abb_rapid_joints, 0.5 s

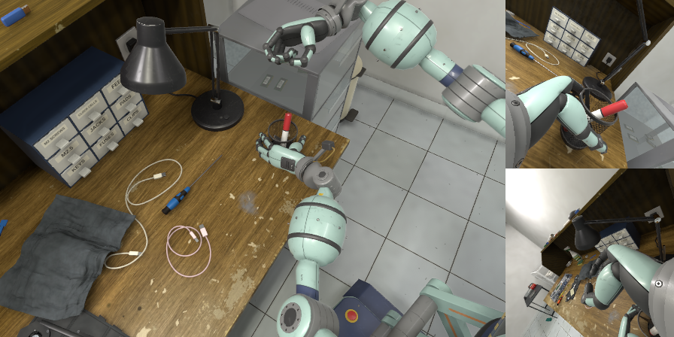R joints 83 23 -51 39 127 -78 14, 687 -104 346, -47 84 -27, 88 47 -7, 9, tips 17 30 107, 18 64 108, 6 43 74, -10 41 66. L joints 49 -3 -65 68 -22 -58 146, 703 -130 63, 64 -64 -42, -71 -71 0, 96, tips 15 12 123, 21 -105 125, 4 -106 125, -13 -106 122. Torso joints 320. Camera 291 326 855, 42 -35 -84, -67 -74 -3
T_ROB_R: MoveAbsJ [82.7,23.2,-50.6,39.4,126.6,-77.8,14.1], vmax, fine, tool0;
T_ROB_R: g_MoveTo 9.0;
T_ROB_R: Set_thumb [17.2,30.0,106.7];
T_ROB_R: Set_index [17.5,64.4,108.0];
T_ROB_R: Set_middle [6.2,43.4,74.0];
T_ROB_R: Set_ring [-10.0,40.6,65.9];
T_ROB_L: MoveAbsJ [49.1,-2.5,-64.6,68.5,-21.9,-58.2,145.7], vmax, fine, tool0;
T_ROB_L: g_MoveTo 96.0;
T_ROB_L: Set_thumb [15.2,11.9,122.8];
T_ROB_L: Set_index [21.4,-104.9,124.5];
T_ROB_L: Set_middle [3.9,-106.0,125.4];
T_ROB_L: Set_ring [-12.6,-105.8,121.6];
Set_torso [319.9];

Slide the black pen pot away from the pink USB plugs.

T_ROB_R: MoveAbsJ [82.7,23.2,-50.6,39.5,126.6,-77.7,14.1], vmax, fine, tool0;
T_ROB_R: Set_thumb [17.2,29.9,106.7];
T_ROB_R: Set_index [17.3,64.0,107.9];
T_ROB_R: Set_middle [6.1,43.6,74.3];
T_ROB_R: Set_ring [-10.0,40.7,66.0];
T_ROB_L: MoveAbsJ [49.2,0.8,-66.4,74.3,-20.0,-61.3,145.8], vmax, fine, tool0;
T_ROB_L: Set_thumb [15.4,12.3,122.6];
T_ROB_L: Set_index [21.3,-105.4,124.6];
T_ROB_L: Set_middle [4.0,-106.9,125.3];
T_ROB_L: Set_ring [-12.5,-106.8,121.6];
